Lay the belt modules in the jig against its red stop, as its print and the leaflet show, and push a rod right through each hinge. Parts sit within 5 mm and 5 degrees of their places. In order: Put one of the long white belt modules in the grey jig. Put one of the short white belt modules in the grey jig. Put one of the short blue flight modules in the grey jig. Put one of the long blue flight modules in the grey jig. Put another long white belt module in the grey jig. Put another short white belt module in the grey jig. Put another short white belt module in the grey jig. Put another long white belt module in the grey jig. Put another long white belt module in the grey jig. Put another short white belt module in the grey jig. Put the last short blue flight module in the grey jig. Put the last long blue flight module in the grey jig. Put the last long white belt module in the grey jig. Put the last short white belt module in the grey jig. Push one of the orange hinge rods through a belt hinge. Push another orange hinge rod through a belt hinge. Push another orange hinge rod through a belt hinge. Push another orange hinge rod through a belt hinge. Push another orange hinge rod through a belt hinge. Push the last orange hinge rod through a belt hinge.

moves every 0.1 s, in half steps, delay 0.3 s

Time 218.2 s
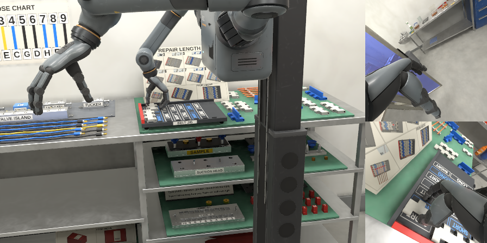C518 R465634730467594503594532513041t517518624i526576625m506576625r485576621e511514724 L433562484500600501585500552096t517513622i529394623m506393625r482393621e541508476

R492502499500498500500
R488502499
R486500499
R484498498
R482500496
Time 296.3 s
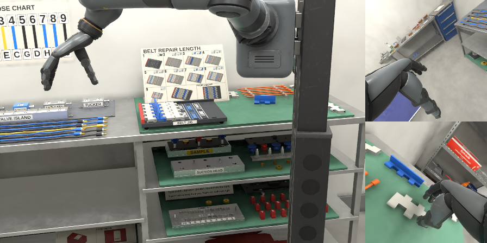C518 R647638754500600500599500516049t517514624i527580625m506580624r484580621e586513733 L426562533500600501598500521096t517513622i529394623m506393625r482393621e526508490

Rt501509498i500497499m500500499r500496500
Rt502516496i500494498m500499499
Rt501519496i499490498m500496499
Ri499488498m500494499
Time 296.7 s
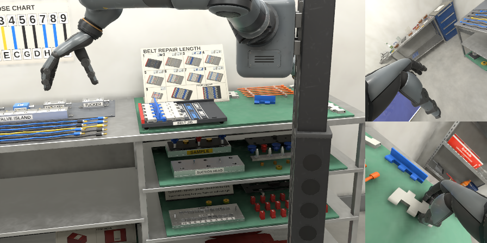C518 R647644754500600500599500515035t516520624i526572625m506571625r485571621e586518734 L426562533500600501598500521096t517513622i529394623m506393625r482393621e526508490

Rt502517496r500497500
R500500500t502518496i499487498m500494499
R500484500
R500462500
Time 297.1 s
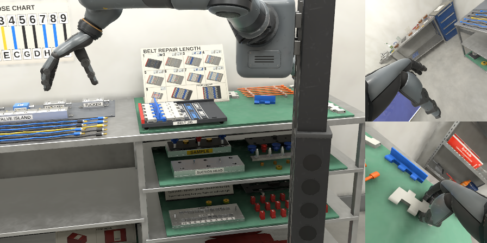C518 R647644754500600501599500515032t517524623i526572625m506572624r485569621e586518734 L426563533500600501598500521096t517513622i529394623m506393625r482393621e526508490

R496436498
R483426490
R450442477
R417466465
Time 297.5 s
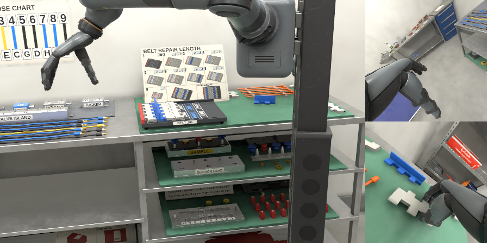C518 R647639754500600500599500515032t516523623i526572625m506572624r486568622e586515733 L426562534500600501598500521096t517513622i529394623m506393625r482393621e526508490

R399486464 L500500500
R395498463 L500500500
R396502459 L500500500
R398502457
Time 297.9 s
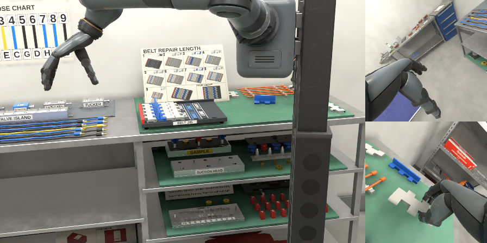C518 R634628749500600501599500515032t516523623i526572625m506572624r486568622e585499727 L426562533500600501598500521096t517513622i529394623m506393625r482393621e525508490

R398502457 L500500500
R398502457
R396502459
R396502459
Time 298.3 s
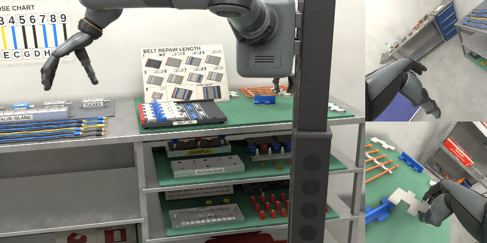C518 R611628740500600501599500515032t516523623i526572625m506572624r486568622e584494725 L426562533500600501598500521096t517513622i529394623m506393625r482393621e526508490

R396502459
R398502459
R398504459
R396502459
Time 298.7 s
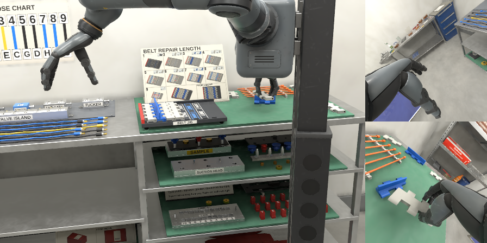C518 R588628731500600501599499515032t516523623i526572625m506572624r486568622e583496726 L426562533500600501598500521096t517513622i529394623m506393625r482393621e526508490

R396502459500502500500
R396502459
R396502459
R396502459
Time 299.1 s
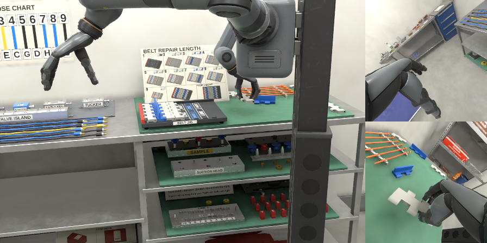C518 R566628722501600501599499515032t516523623i526572625m506572624r486568622e581505731 L426562533500600501598500521096t517513622i529394623m506393625r482393621e526508490

R398502459e446568517
R398500459e439566510
R396500459
R400504460
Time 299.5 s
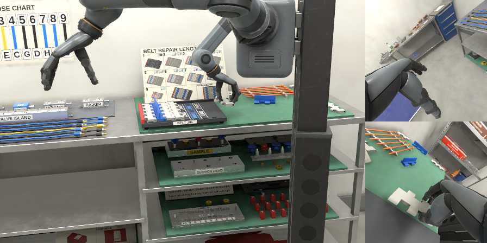C518 R543629713501600501599499515032t516523623i526572625m506572624r486568622e574521736 L426562533500600501598500521096t517513622i529394623m506393625r482393621e526508490

R413512467
R426520474
R445524484
R465524492
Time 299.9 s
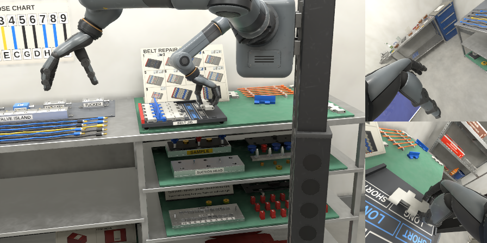C518 R521629705501600501599499515032t516523623i526572625m506572624r486568622e559536737 L426562533500600501598500521096t517513622i529394623m506393625r482393621e526508490

R482516496
hold
hold
hold
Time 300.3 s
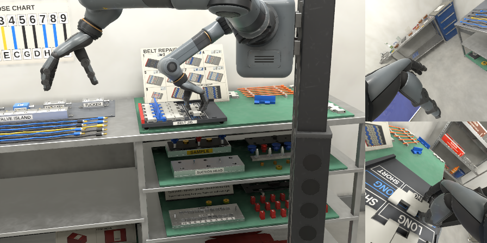C518 R510634702501600501599499515032t516523623i526572625m506572624r486568622e549546734 L426562533500600501598500521096t517513622i529394623m506393625r482393621e526508490

R498506498502502500500
R493510493504502500500
R489508493
R488506497t502514497i499491498m500496499
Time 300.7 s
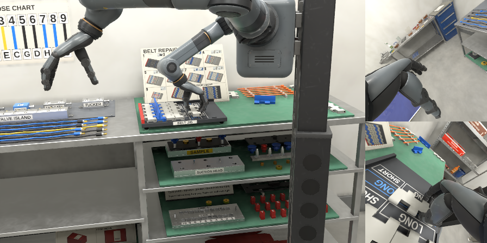C518 R510634702501600501599499515032t516523623i526572625m506572624r486568622e549546734 L426562533500600501598500521096t517513622i529394623m506393625r482393621e526508490

Rt501505499i500497499m500499499r500499500
Rt500499500i500501500m500501500r500501500
Rt500499500i500501500m500501500r500502500
Rt500498500i500502500m500502500r500503500
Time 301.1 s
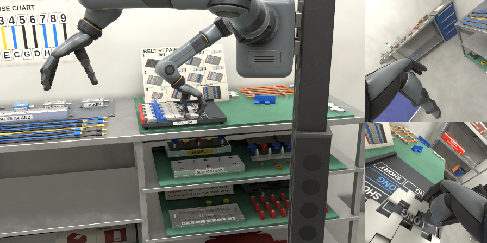C518 R508636701501600503599499514032t516523623i526572625m506572624r486568622e546549733 L426563533500600501598500521096t517513622i529394623m506393625r482393621e526508490

Rt500498500i500502500m500503500r500503500
Rt500497500i500503500m500504500r500503500
Rt500497500m500502500r500504500
R500500500500500504500r500505500
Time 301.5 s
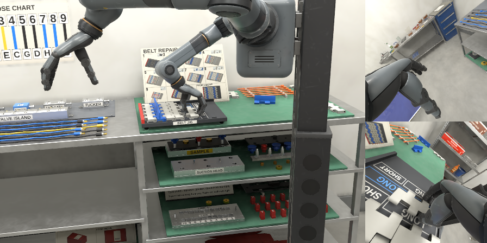C518 R508636701500600503599499514037t516521623i526574625m506574624r485570622e546549732 L426562533500600501598500521096t517513622i529394623m506393625r482393621e526508490

R504496502500500516500m500499500
R510492505501500530500i500499500r500502499
R512492505500502536500
R509492507498502536500
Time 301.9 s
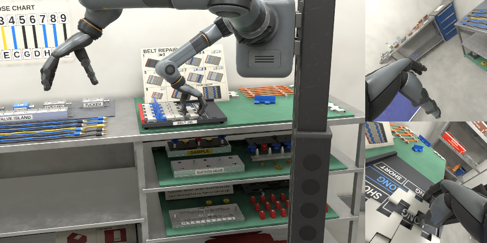C518 R507636701498600503599502515042t516518623i526576625m506577624r485575622e547548733 L426562533500600501598500521096t517513622i529394623m506393625r482393621e526508490

R506492521499500528500
R501494534500500520500
R496498538
R495500532
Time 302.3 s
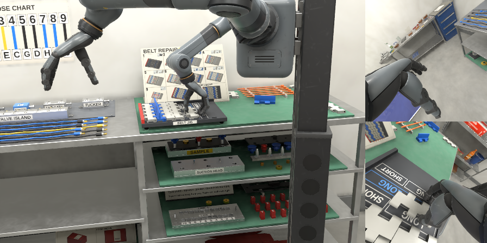C518 R509634702472596503595527513042t516518623i526576625m506576624r485576621e557540736 L426562533500600501598500521096t517513622i529394623m506393625r482393621e526508490

R498500518500500500500
R499500506
hold
hold
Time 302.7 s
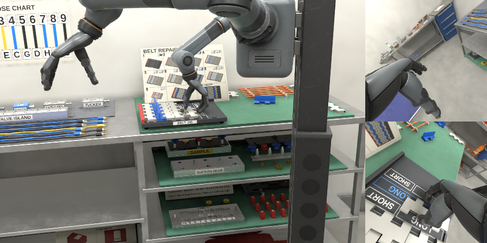C518 R508634710466594503593533513042t516518623i526576625m506576624r485576621e562534737 L426562533500600501598500521096t517513622i529394623m506393625r482393621e526508490

R496502500
R492502499500498500500
R484502496
R476500496
R476500496
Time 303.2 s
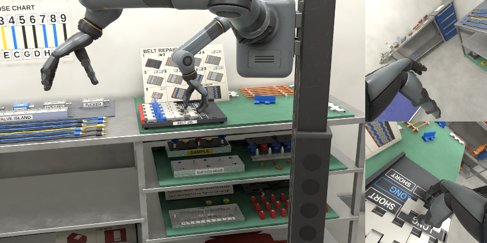C518 R508634710466594503593533513042t516518623i526576625m506576624r485576621e562534737 L426562533500600501598500521096t517513622i529394623m506393625r482393621e526508490

R478500496
R482500496
R484500496r500497500
R484500496r500495500
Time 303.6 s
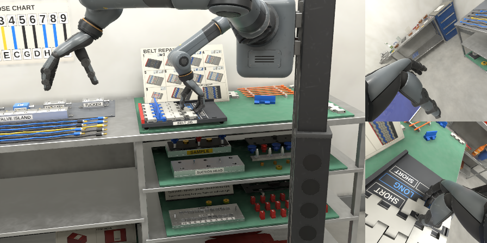C518 R503634709466594503593533514042t516518623i526575625m506576624r485577621e560537737 L426562533500600501598500521096t517513622i529394623m506393625r482393621e526508490

Ri500498499r501494500 L498502498
Rr501492500
Ri500497499r501491500
Rr501490500
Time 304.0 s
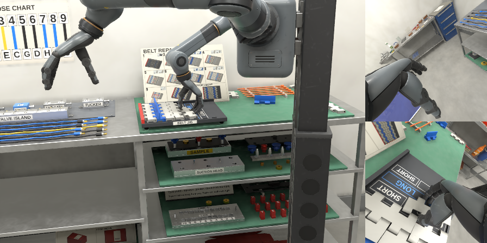C518 R502634709467594503594532515042t516518623i526577625m506576624r484581621e558538737 L426562533500600501598500521096t517513622i529394623m506393625r482393621e525508490

R498498498i500496500r501489499
R506494499500502500500r501488499
R504480498500500498500
R504470496500498496500i500501500r500502500
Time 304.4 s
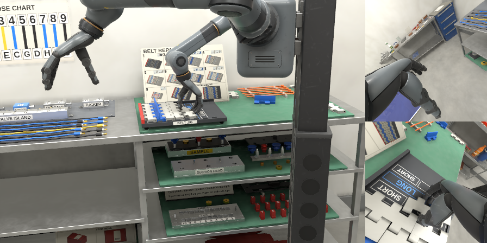C518 R502634709467594503594532515043t516517623i526577624m506576624r484581622e558538737 L426562533500600501598500521096t517513622i529394623m506393625r482393621e526508490

R507476493499496490500r500505500 L500498502
R505492486498494482500r500505500
R502502478499490474500r500503500
R500504476499488472500
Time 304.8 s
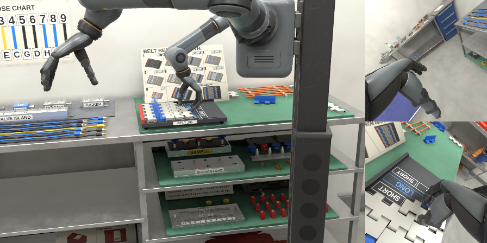C518 R502630708469595502594530516041t516517623i526575624m506576624r485572621e559536737 L426563533500600501598500522096t517513622i529394623m506393625r482393621e526508490

R500504476501490474500
R504504480500492478500
R506504484500494482500
R503502488501496488500
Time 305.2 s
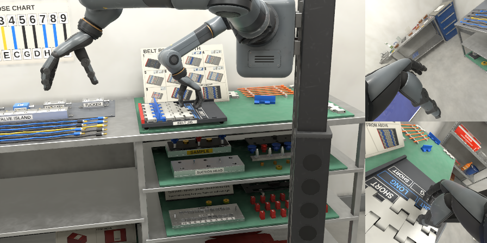C518 R504630704488599500597512523042t516517623i526575624m506576624r485576621e552541736 L426562533500600501598500522096t517513622i529394623m506393625r482393621e526508490

R501502494501498494500
hold
hold
hold
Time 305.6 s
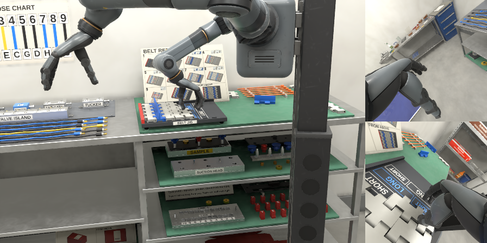C518 R505630700500600500596500527042t516517623i526575624m506576624r485576621e546546733 L426562533500600501598500521096t517513622i529394623m506393625r482393621e525508490

R492502499500506500500
R486506499500510500500
R486516499500508500500 L500500498
R492526499500506500500
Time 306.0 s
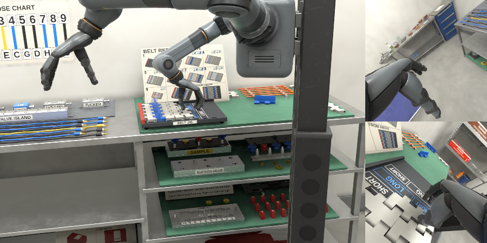C518 R505630701500600500596500526042t516517623i526575624m506576624r485576621e546546733 L426562533500600501598500521096t517513622i529394623m506393625r482393621e525508490

R502524500
R512520501t501502500i500498500m500498500r500498500 L502500502
R521524506t500504500i500496500m500495500r500496500
R523526508t500505500i500496500r500496500
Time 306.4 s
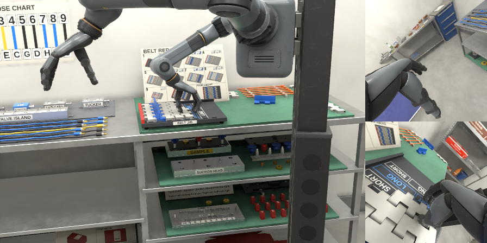C518 R502633700500600500598500521040t516519623i526575624m506576624r485576621e544549732 L426562533500600501598500521096t517513622i529394623m506393625r482393621e526508490

R519526508t500511500i500496500m500495500r500496500 L495500506
Rt500514500i500496500m500496500r500496500
R512526503i500496500r500496500
Rt500506500i500499500m500500501
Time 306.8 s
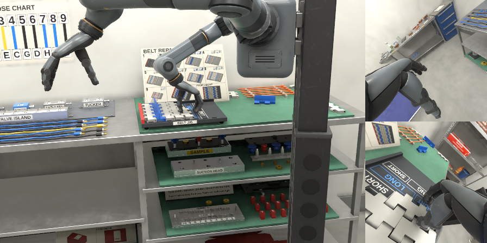C518 R504634701496600500598504521044t517511623i526572624m506571624r485572621e546548733 L426563532500600501598500522096t517513622i529394623m506393625r482393621e526508490

Rt501513499i500497500m500498500
Rt501521497i499493498m500496498
Rt502527496i499491498m500494498
Rt502527496i499492498
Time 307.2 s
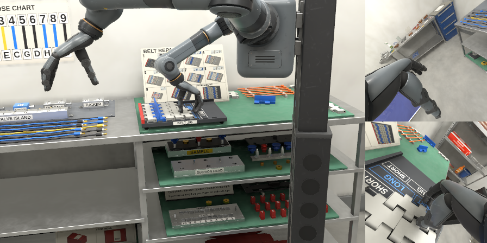C518 R505634701495600500598505520042t517510624i525568624m506569625r486568621e547547733 L426563532500600501598500521096t517513622i529394623m506393625r482393621e526508490

Rt502521497i500495499m500497500
Rm500497499r501494500
R510520505m500497499
R504512502t501508499i500501500m500501500r500499501
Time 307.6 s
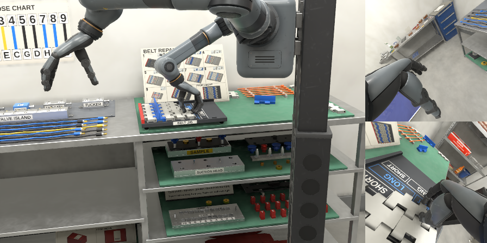C518 R505634700496600499598504520021t517524622i525561623m506563623r486568621e547548733 L426563533500600501598500521096t517513622i529394623m506393625r482393621e526508490

R498502502t500497500i501511501m500510501r499510501
R496496502t500488501i502519502m500513501r499512500
R498490500t500496502i501507502m500505501r500504499
R500490496500500504500t500494501i501506500m500505500r500505499
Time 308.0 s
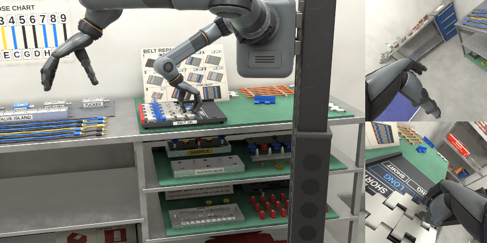C518 R504634700498600500598502520020t517526622i525561623m506564624r486564621e546548733 L426563533500600501598500521096t517513622i529394623m506393625r482393621e526508490

R501494494501500512500i500501500 L502500496
R503498492502500518500m500503500
R503498492502502524500
R503500494501502526500
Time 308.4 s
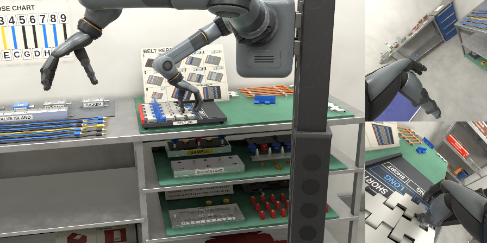C518 R504632700497600499598503520038t517519624i526574625m506574624r485574621e546548733 L426562533500600501598500521096t517513622i529394623m506393625r482393621e525508490

R503500492501502528500
R503500492502504524500
R505502494502504518500
R506508499501502512500
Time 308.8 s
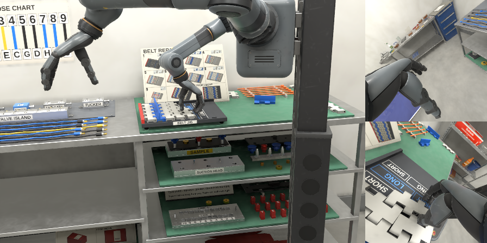C518 R504632699481598501596518520042t517518624i526576625m506576625r485576621e551544735 L426562533500600501598500521096t517513622i529394623m506393625r482393621e526508490

R510514501499500506500
R508510503 L500500502
R504504502 L500500502
hold
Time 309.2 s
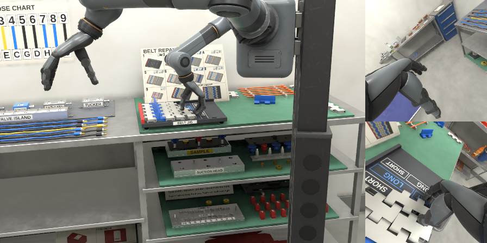C518 R504633698466594502593533518042t517518624i526576625m506576625r485576621e556541736 L426562533500600501598500521096t517513622i529394623m506393625r482393621e526508490

hold
R496500498
R492500497
R490500499500502500500
R490502499498504500500
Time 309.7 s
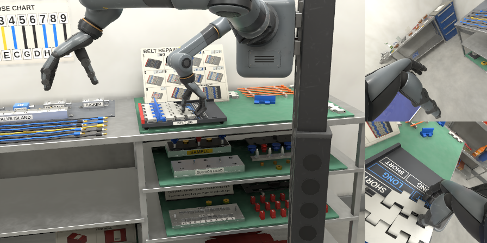C518 R505634698466594502593533518042t517518624i526576625m506576625r485576621e557541736 L426562533500600501598500521096t517513622i529394623m506393625r482393621e526508490

R490500499500506500500
R490500499
R494500499500502500500
hold
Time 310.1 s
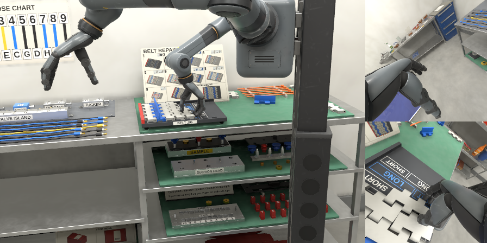C518 R503634697467594502593533516042t517518624i526576625m506576624r485576621e556542736 L426562533500600501598500521096t517513622i529394623m506393625r482393621e526508490

hold
hold
R504488502 L500500500
R508476503
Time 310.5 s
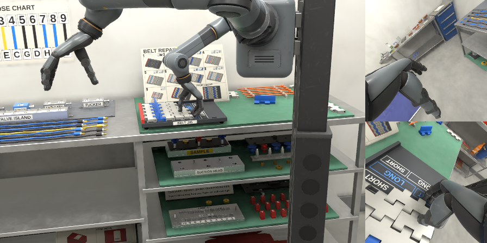C518 R502634697467594503593533514042t517518624i526576625m506576625r485576621e555543736 L426562533500600501598500521096t517513622i529394623m506393625r482393621e526508490

R512464501
R512460499
R510460501
R508468501
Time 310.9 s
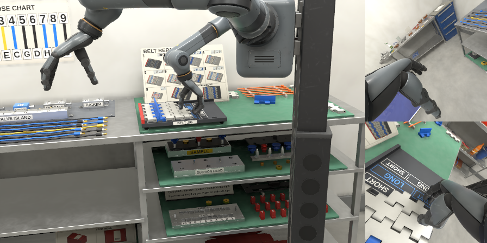C518 R503631698467594503593533514042t517518624i526576625m506576625r485576621e556541736 L426562533500600501598500521096t517513622i529394623m506393625r482393621e526508490

R504482500
hold
hold
hold
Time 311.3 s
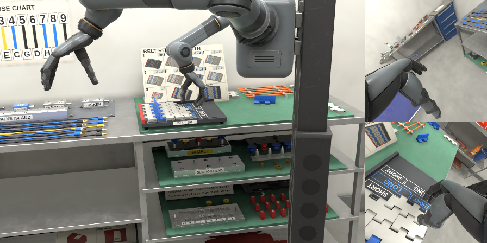C518 R505623698467594503593533514042t517518624i526576625m506576625r485576621e559535737 L426562533500600501598500521096t517513622i529394623m506393625r482393621e526508490

Rt500499500i500501500m500499500
Rt500493501i501509501m500491497r500494499
Rt500482501i502519501m500476480r502479488
Rt500474499i502522500m500470460r502468469
Rt500477497i502520497m500479460r502471454
Rt500486497m500492476r500487462
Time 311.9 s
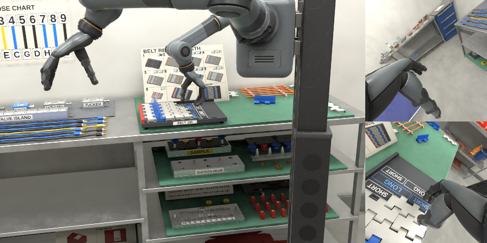C518 R505623698467594503593533514043t517516624i526578625m506574624r485575620e559534737 L426562533500600501598500521096t517513622i529394623m506393625r482393621e526508490

Rm500498491r500497478
Ri500502500m500500494r500500492
Rr500499496
Rr500500498
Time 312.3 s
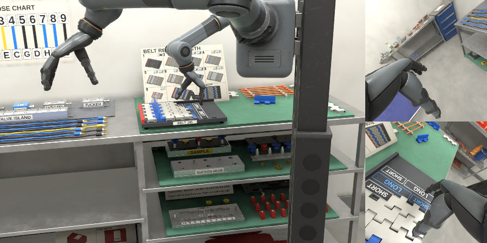C518 R505623698467594503593533514065t517491623i529602624m506544583r487541581e559534737 L426562533500600501598500521096t517513622i529394623m506393625r482393621e526508490

hold
hold
hold
hold
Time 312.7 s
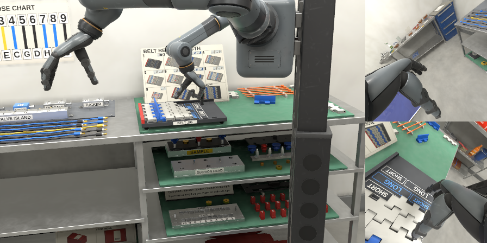C518 R505623698467594503593533514071t517487622i529606624m506544576r487540567e559535737 L426562533500600501598500521096t517513622i529394623m506393625r482393621e526508490

R513500513500494498500t500510502i499496502
R527500527500486496500t500516502i499490501
R540502538500480496500t500516501i499489501
R549502547501474494500t500512500i499488500
R560502558501468492500t500510500i499489500
R568504565501464490500t500513500i499489500
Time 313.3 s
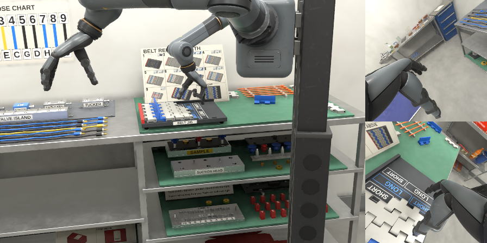C518 R508623701468595502593531519060t517496624i528600625m506544575r487540567e562532737 L426563533500600501598500521096t517513622i529394623m506393625r482393621e526508490

R569504569503464490500t500509500i499489500
R569502571503464490500t500507500i499489500
R568502577503464488500t500501500i499494500
R566504581505464490500i500495500
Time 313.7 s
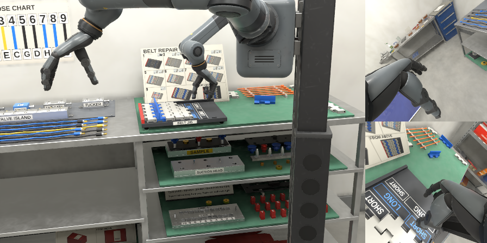C518 R521624713474596495588526540037t517511624i527585625m506544575r487540567e572520737 L426562533500600501598500521096t517513622i529394623m506393625r482393621e526508490

R564504585505464490500t500501500i500496500
R561502591505464490500t500503500i500497500
R559502594507466493500i500497499
R554502596507470493500t500509499i499491498m500500498r500500498e516476486
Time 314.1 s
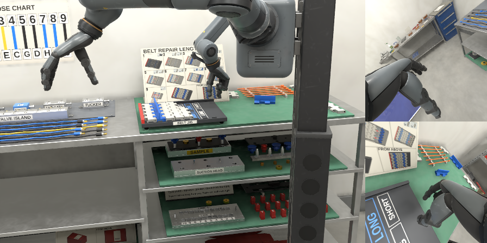C518 R536625729482598491575519563027t517517624i526575625m506544575r487540567e579507732 L426562533500600501598500521096t517513622i529394623m506393625r482393621e526508490

R550502598507472493500t500502500i500501500m500500499r500500501
R544502599507472495500i500503501r500500501
R540502603507474495500t500497500m500500501r500500501
R536502602506476497500
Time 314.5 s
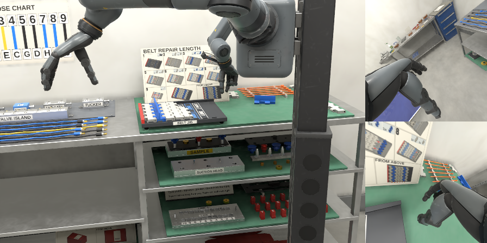C518 R549626749491599492558512581020t517520624i526570624m506544575r487540566e583499728 L426562533500600501598500521096t517513622i529394623m506393625r482393621e526508490

R534502602506478497500
R532500604506478497500
R534500604506478497500
R530504600506480499500
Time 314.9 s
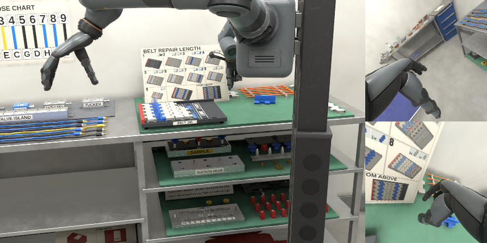C518 R558626772496600494541507591021t517520624i526572625m506544575r487540567e583499728 L426562533500600501598500521096t517513622i529394623m506393625r482393621e526508490

R527510587506482499500
R521516571504484498500
R514528544
R506534521502496500500
